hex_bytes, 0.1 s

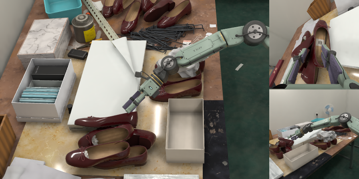R -147 1327 1299, -74 45 -50, -14 63 77, 46. Camera 1465, -6 68 73, 100 9 0

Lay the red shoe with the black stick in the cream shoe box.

8028098678008008009E6
